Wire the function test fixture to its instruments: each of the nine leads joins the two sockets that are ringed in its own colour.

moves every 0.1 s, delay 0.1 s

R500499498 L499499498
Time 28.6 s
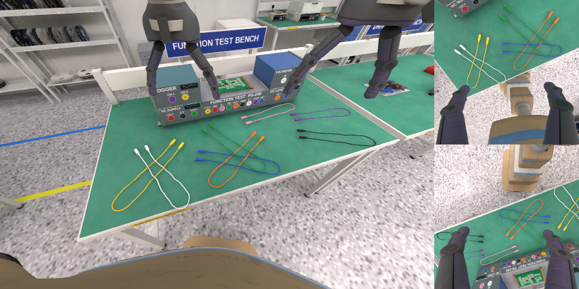C550 R554540311500600500401500510126t500426646i500574647e572478256 L482549324500600500599500490126t500575646i500426647e448485278

hold
hold
R499499499
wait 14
R501500498t500501500i500499500 L498500499t500499500i500501500
R507507497t500512500i500488500 L491505499500499500500t500488500i500512500
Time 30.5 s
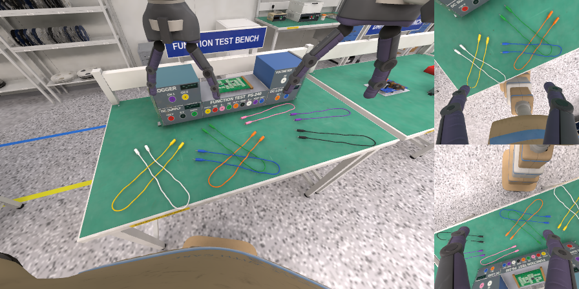C550 R553540311500600500401500510126t500426646i500574647e572478256 L482549324500600500599500490126t500575646i500426647e448485278

R515516496501500500500 L483510498501497500500e477499505
R524525496503499500500t500510499i500490499e543507501 L482510498501490500500t500489500i500511500e473499506
R532531494506498500500t500507499i500490499e554510497 L483509498502482499500t500493500i500511500e475500505
R538538493508497500500t500506500i500489500e560516494 L481511498503472499500t500494500i500511500e471502507
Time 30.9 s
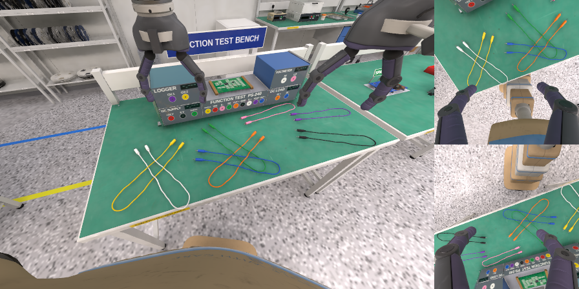C550 R561549310500600503400500509105t500439646i500560647e583480257 L476553324500600501600500499105t500561646i500439647e440484279

R543543493509497500500t500506500i500488500e559522492 L476514498503464498500t500495500i500511500e465505508
R544545493509497500500t500506500i500488498e557528492 L471516498504458497500t500494500i500511500e462506506
R542545492509497499500t500507500i500488494e554535493 L469518498504456497500t500493499i500511495e462509505
R541543493509497499500t500508500i500487488e550539492 L468518498503454496500t500492500i500511491e463512506
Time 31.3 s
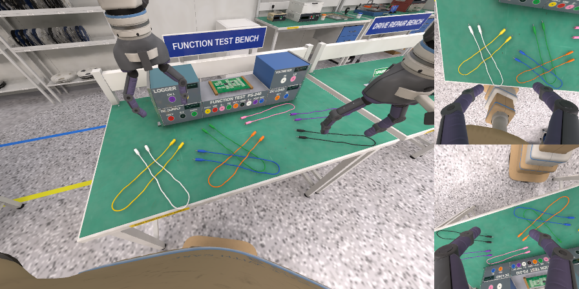C550 R579567308499599515400498505082t500447646i500545645e608488253 L466560324501600507586495551084t500554646i500453647e425486282

R540540494509498499500t500508499i500487486 L468518499503454495500t500492500i500513485e464514505
R537537494508498499500t500508496i500489490 L468519499504453494500t500492496i500511488e466512499
R530530494506498498500t500508492i500490495e527533487 L469518498503454494500t500492493i500511493e469510496
R523522495504499498500t500509490i500491499e520529492 L468517497503454493500t500492490i500510497e469513497
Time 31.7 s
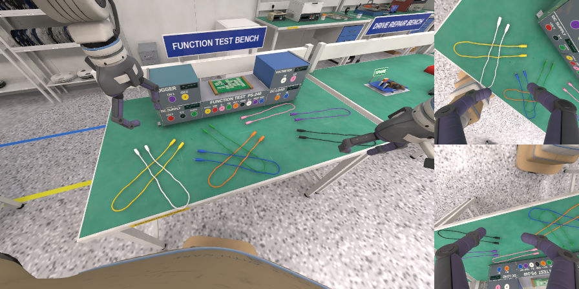C550 R594583306499597526400499502058t500456645i500531632e627505247 L454567325503599512543488589060t500544645i500468633e408491283

R517517497t500512488i500489499 L467519498503453492500t500488487i500512499e468517498
R508508498501500499500t500510492i500495500 L468519499503454491500t500490491i500506500e469518496
Rt500508495i500495500 L468519499502454491500t500492495i500505500
Rt500505499 L467519498502454490500t500495499
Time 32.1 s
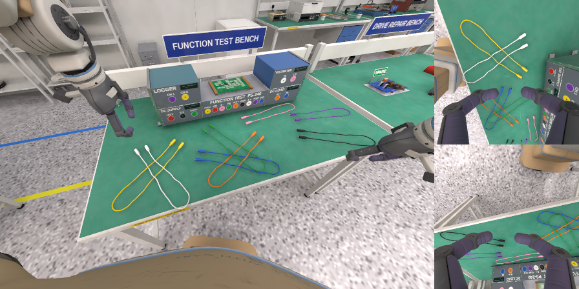C550 R601591305500596529400500500032t500471631i500520631e634514244 L440576325504598519469483594033t500530631i500480631e394497281

R499498499t500505500 L468519498502454489500t500495500
Rt500509500 L470517498502457489500t500496500
Rt500505499i500496498 L472516499502459489500t500496499i500502499e476520488
Rt500504500i500499500 L476514499502465490500t500493497i500509496e481517488
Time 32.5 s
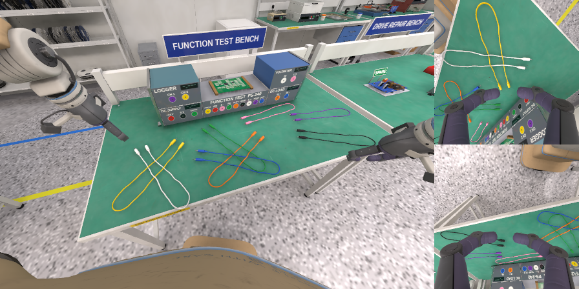C550 R601591305500596530400500500022t500479630i500517631e634514244 L427585325505597525417491555025t500524630i500482631e382507277

Rt500501499i500496498 L480511498501472492500t500495500i500501500
Rt500506497i500491495 L484508498501483495500t500497499i500504499
Rt500501500i500502501 L486508499501490498500t500499501i500496502
L492504499500496499500
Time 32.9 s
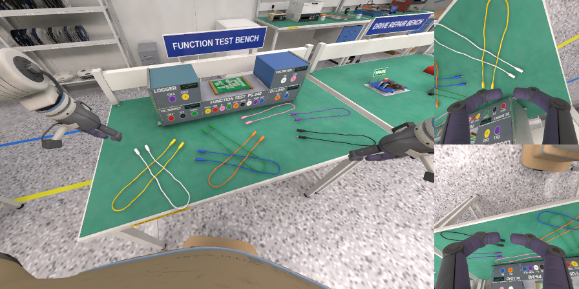C550 R601590306500596530400500500011t500483628i500511627e634514244 L419589325506596529403500522016t500518629i500486629e374514272

L497501499t500500501
hold
hold
hold
hold
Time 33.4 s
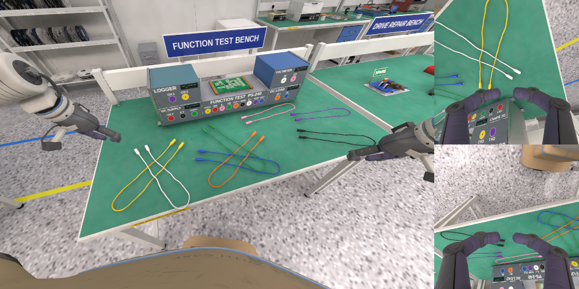C550 R601590306500596529400500500019t500482630i500517631e634514244 L417590325506596528402500520019t500518630i500483630e373516271

R500498498 L500497498
hold
R500498498
hold
hold
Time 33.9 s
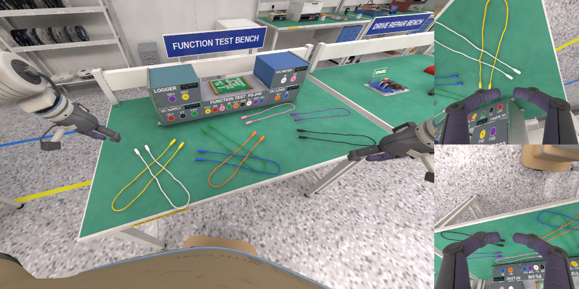C550 R601590305500596530400500500019t500482630i500517631e634514244 L417590325506596528402500520019t500518630i500483630e373515271

R500505507500499500500
R501512516500497501500
R501516520501491502500e502514512
R502517521503483503500e506523508
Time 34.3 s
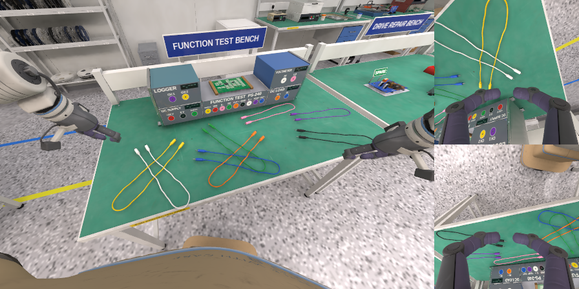C550 R602594310499596529400499497019t500482630i500517631e634514246 L417590325506596528402500520019t500518630i500483630e373515271

R502521525505475504500e508529506
R503526531507469505500
R504529535509466506500
R504529536512466506500e497525518 L500498499
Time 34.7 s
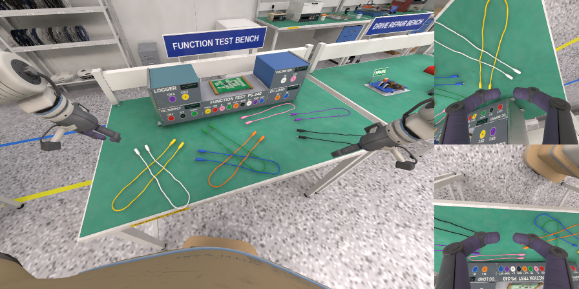C550 R602604322481593531408495460019t500482630i500517631e636525250 L417590324506596528402500520019t500518630i500483630e372515271

R504527533513469505500
R503522527512475504500
R501516521509484502500
R500511515505491501500
